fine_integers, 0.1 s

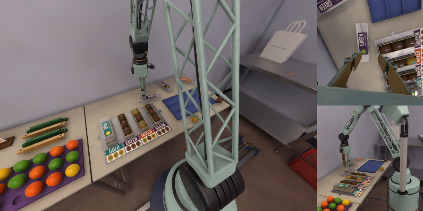R 660 -48 974, -1 2 -100, -91 40 1, 68. Base. Head -30 46. Camera 50 170 1493, 60 -35 -72, -50 -87 0
65977,-4826,97404,-17109,26265,336,6821,0,0,0,-5219,8035

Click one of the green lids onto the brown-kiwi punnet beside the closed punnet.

67554,-8603,96132,-18796,25196,-26,6821,-2,-2,1,-5216,8036
